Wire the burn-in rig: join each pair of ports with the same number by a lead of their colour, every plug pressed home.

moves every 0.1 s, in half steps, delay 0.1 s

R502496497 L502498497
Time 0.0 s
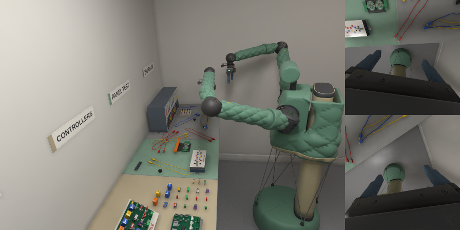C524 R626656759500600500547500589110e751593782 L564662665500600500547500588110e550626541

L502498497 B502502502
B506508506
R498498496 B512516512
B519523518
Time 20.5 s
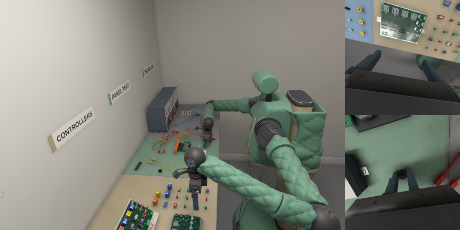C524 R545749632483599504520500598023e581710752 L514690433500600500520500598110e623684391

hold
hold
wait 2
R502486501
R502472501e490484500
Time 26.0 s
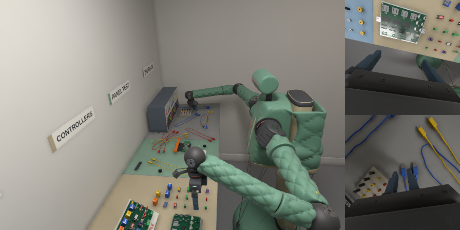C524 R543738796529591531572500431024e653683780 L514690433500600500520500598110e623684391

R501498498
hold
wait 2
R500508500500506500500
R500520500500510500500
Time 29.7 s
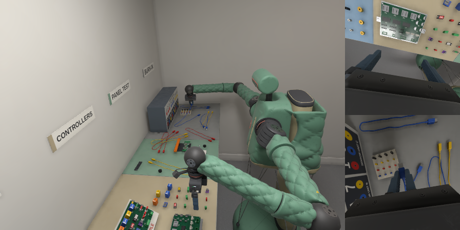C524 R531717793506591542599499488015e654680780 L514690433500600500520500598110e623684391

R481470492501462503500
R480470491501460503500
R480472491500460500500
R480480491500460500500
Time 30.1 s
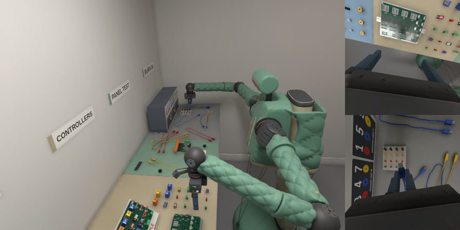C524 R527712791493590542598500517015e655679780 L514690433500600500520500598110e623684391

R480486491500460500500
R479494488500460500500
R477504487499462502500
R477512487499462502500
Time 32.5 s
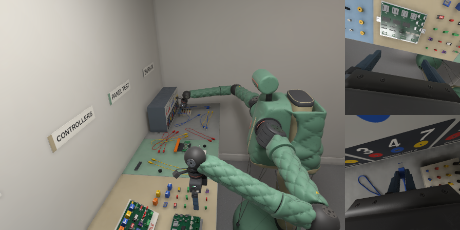C524 R497735781458590509520500598015e647684779 L514690433500600500520500598110e622684391

R481496504
R472498505
R469498506
R476496503
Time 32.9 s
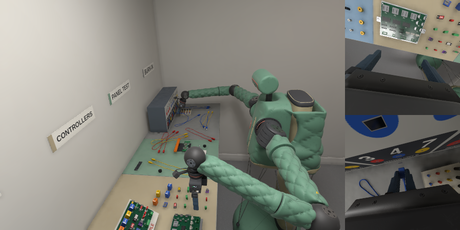C524 R492735782458590509520500598015e642686779 L514690433500600500520500598110e622684391

R486496503
R492496502
R493496503
R492498502
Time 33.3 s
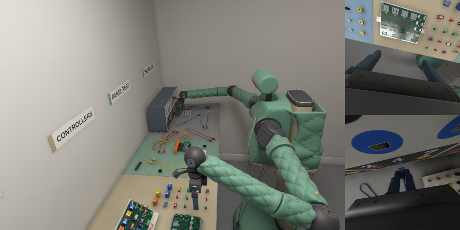C524 R489735783458590509520500598015e639686778 L514690433500600500520500598110e622684391

R492498502
hold
hold
hold
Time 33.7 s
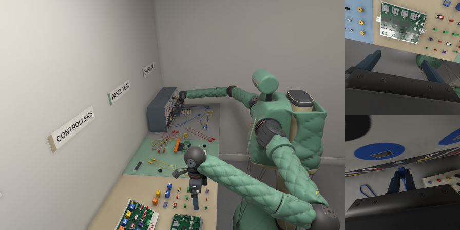C524 R488735783459591509520500598015e638687778 L514690433500600500520500598110e622684391

R491498503
R482500505501500503500
R478500504501500506500
R475502505502500508500
hold
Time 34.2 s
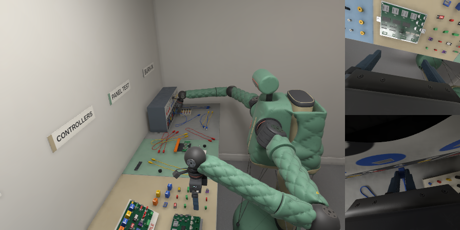C524 R486735783458590508520500598015e635687778 L514690433500600500520500598110e622684391

R485502504502500508500
R493500503502500504500
R503498502500500500500e497492501
R504498501500500500500
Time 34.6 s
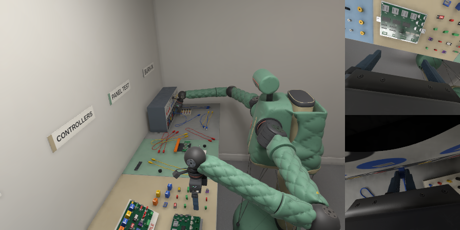C524 R486735783458590509520500598015e635687778 L514690433500600500520500598110e622684391

hold
hold
R501498498500500500510
R501498498500500500509
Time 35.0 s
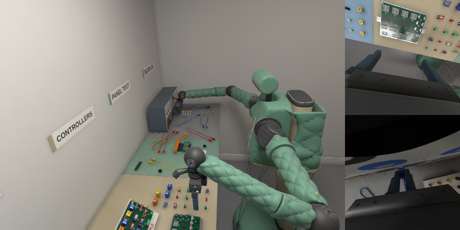C524 R486735783458590509520500598015e636686778 L514690433500600500520500598110e622685391

hold
hold
R507488500
R514474497
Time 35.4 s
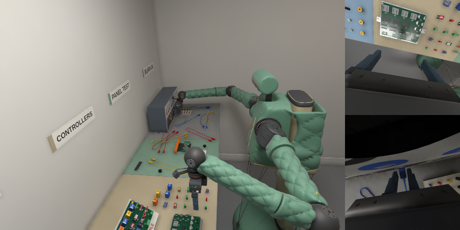C524 R486735783458590509520500598025e636686778 L514690433500600500520500598110e622685391

R524458490500496500500
R534448475500488500500
R544448457500478500500
R546460439500468500500
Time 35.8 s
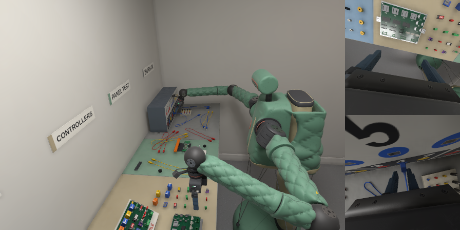C524 R492726780458590507514499599024e643683779 L514690433500600500520500598110e622685391

R545472429500462500500
R545482427498460499500
R545488427498460499500
R544490428498460499500
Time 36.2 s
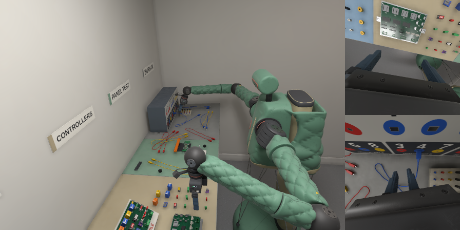C524 R501721765458590495487499599024e650681780 L514690433500600500520500598110e622685391

R544490428498460499500
R544492428498460499500
R545496427500460500500
R545498427500460500500
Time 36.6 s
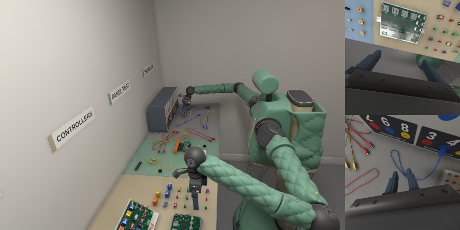C524 R510720749461591483459500591024e656680780 L514690433500600500520500598110e622685391

R545498427498460499500
R545498427498460499500
R546498428498460499500
R545498429500460500500
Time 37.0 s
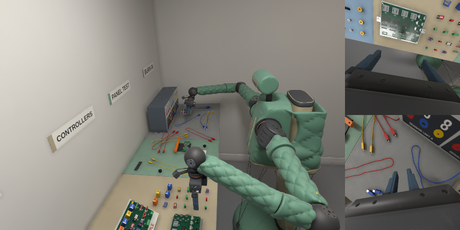C524 R519720734468591473435500576024e659680780 L514690433500600500520500598110e622685391

R545498429500460500500
R547498430498462499500e496492502
R548498429498460499500e493496500
R547496430500460500500
